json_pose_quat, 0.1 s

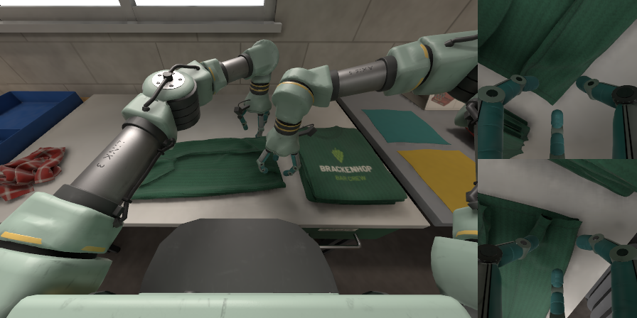R 419 -118 901, 0 0 -100, -99 15 0, 56, tips 0 -36 146, 31 18 147, -31 18 146. L 599 -64 908, -1 1 -100, 31 95 0, 56, tips 0 36 147, 31 -18 146, -31 -18 146. Base. Head 0 49. Camera 105 -1 1297, 66 0 -75, 0 -100 0
{"right": {"position": [0.419, -0.118, 0.901], "rotation": [0.003, 0.650, -0.760, 0.000], "gripper": 0.056, "thumb": [0.000, -0.036, 0.146], "index": [0.031, 0.018, 0.147], "middle": [-0.031, 0.018, 0.146]}, "left": {"position": [0.599, -0.064, 0.908], "rotation": [0.005, -0.155, -0.988, -0.002], "gripper": 0.056, "thumb": [0.000, 0.036, 0.147], "index": [0.031, -0.018, 0.146], "middle": [-0.031, -0.018, 0.146]}, "base": [0.000, 0.000, 0.000], "head": [0.000, 0.850]}

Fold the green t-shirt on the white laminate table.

{"right": {"position": [0.416, -0.119, 0.894], "rotation": [0.004, 0.650, -0.760, 0.000], "index": [0.031, 0.018, 0.146]}, "left": {"position": [0.607, -0.095, 0.895], "rotation": [0.001, -0.088, -0.996, 0.001], "middle": [-0.031, -0.018, 0.147]}}
